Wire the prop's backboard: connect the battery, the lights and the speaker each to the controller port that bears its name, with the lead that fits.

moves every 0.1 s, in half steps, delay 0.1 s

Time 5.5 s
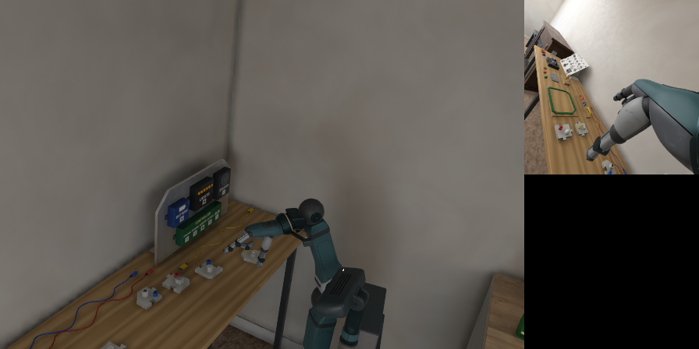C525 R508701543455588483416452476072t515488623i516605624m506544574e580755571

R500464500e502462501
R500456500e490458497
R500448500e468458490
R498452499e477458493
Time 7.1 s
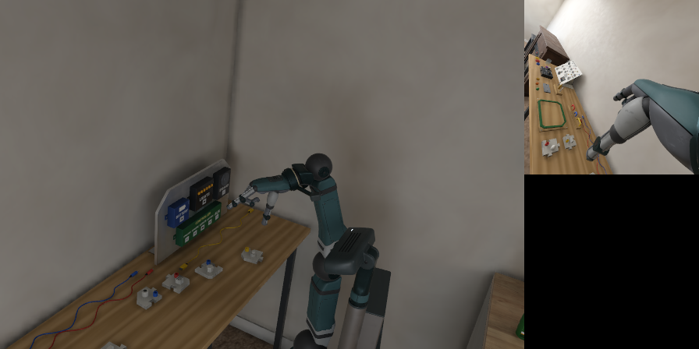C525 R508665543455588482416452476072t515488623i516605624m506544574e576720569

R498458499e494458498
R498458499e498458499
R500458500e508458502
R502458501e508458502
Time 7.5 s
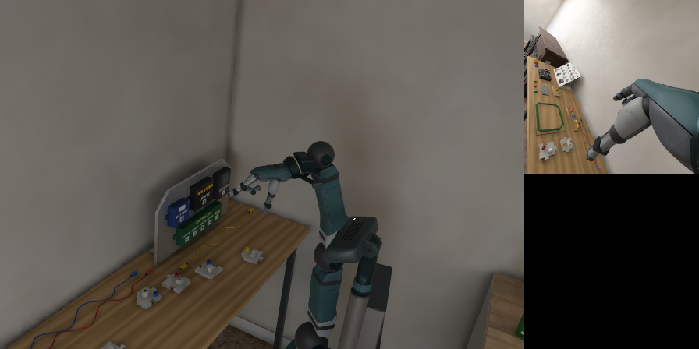C525 R508655543455588482416452476072t515488623i516605624m506544574e575711569

R502456501e498458499
R498458499e498458499
R498458499e500458500
R501460503e511458504
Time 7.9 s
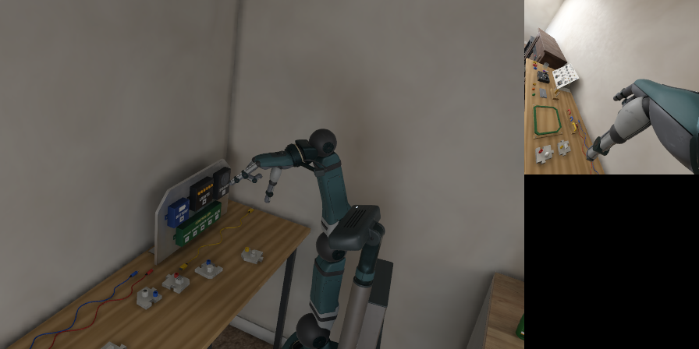C525 R508646543455588482416452476072t515488623i516605624m506544574e576702569

R499468502e530460510
R500478500e530468510
R502486501e515482505
Re502496501
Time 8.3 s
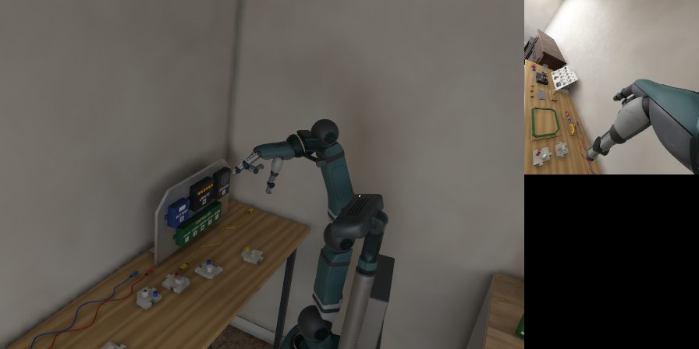C525 R508640543455588483416452476072t515488623i516606624m506544574e580694571

hold
hold
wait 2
R500496500e498496499
R500488500e498488499
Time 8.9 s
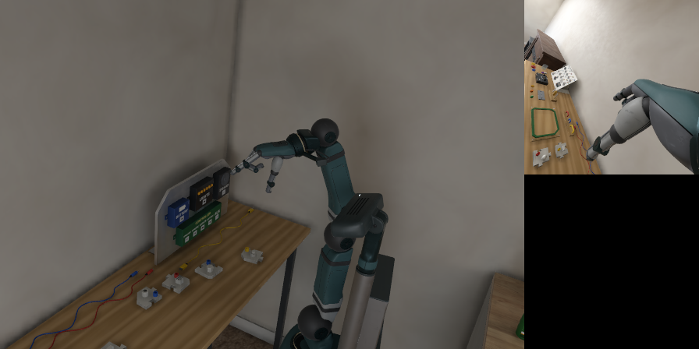C525 R508640543455588483416452476072t515488623i516606624m506544574e580693571

R500478500e500478500
R500468500e502468501
R500458500e496460499
R500450500e485456495
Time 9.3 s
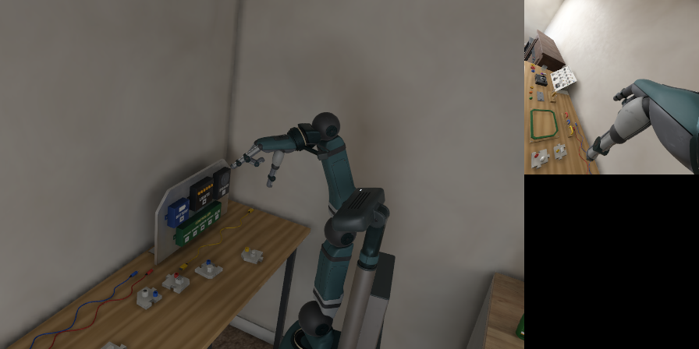C525 R508634543455588483416452476072t515488623i516606624m506544574e580689571

R500444500e466456489
R500452500e481456494
R498458499e498458499
R502458501e504458501
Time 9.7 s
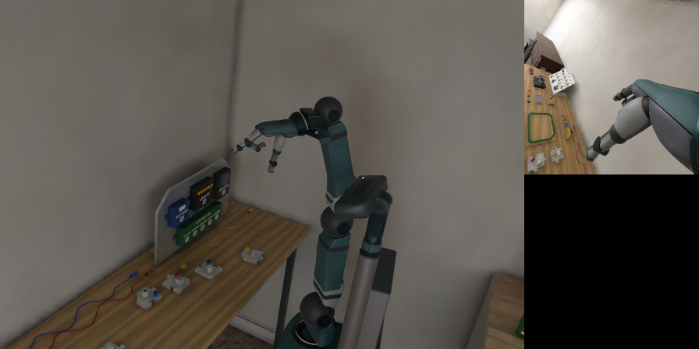C525 R508624543455588483416452476072t515488623i516606624m506544574e576679569

R500458500e500458500
R498458499e494458498
R500458500e500458500
R502456501e500458500
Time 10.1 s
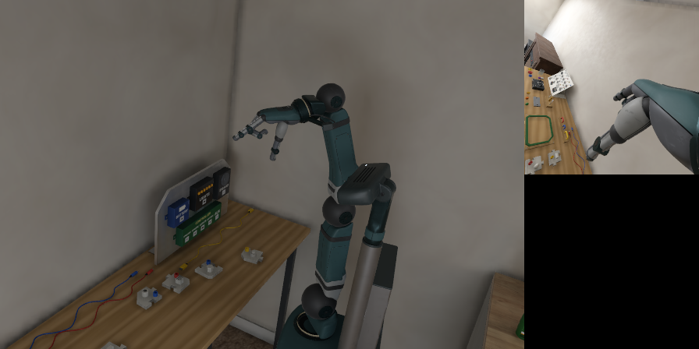C525 R508615543455588483416452476072t515488623i516606624m506544574e575671569

R502458501e506458502
R500458500e498458499
R500458500e502458501
R498458499e500458500
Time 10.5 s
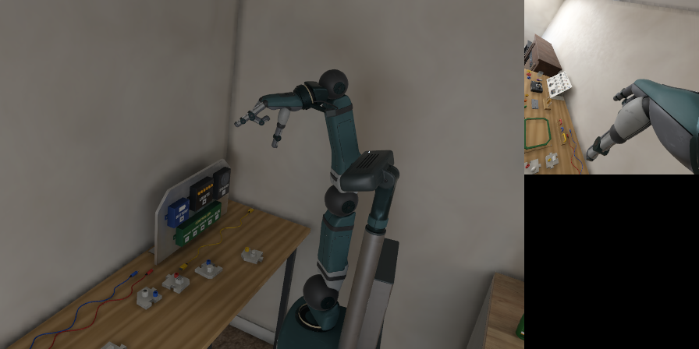C525 R508606543455588482416452476072t515488623i516606624m506544574e576661569

R500456500e496458499
R500460500e506458502
R500460500e508458502
R501456503e496458499
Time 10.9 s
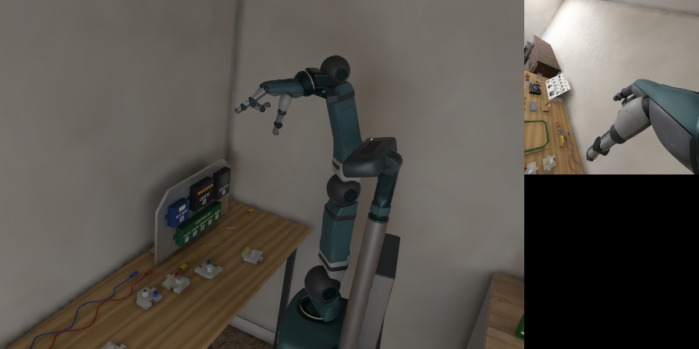C525 R508597543455588482416452476072t515488623i516606624m506544574e576652569

R499458502e498458499
R498460499e502458501
R502460501e506458502
R502458501e500458500
